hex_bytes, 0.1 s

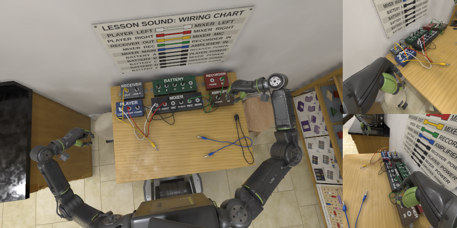R 291 893 265, -23 90 -36, -85 0 52, 6, tips 15 32 125, 16 61 126, 6 43 74, -10 40 66, -21 39 60. L -405 949 74, 39 91 -13, -29 -2 -96, 6, tips 15 -31 125, 16 -62 125, 6 -44 75, -10 -40 66, -21 -39 59. Base. Camera 1965, 0 98 21, 100 0 0

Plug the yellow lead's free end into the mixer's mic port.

81E8097FE800800800F058008008008008008008008008008008008008008008007F18167FD800800800EEF8008008008008008008008008008008008008008008007788AF89D
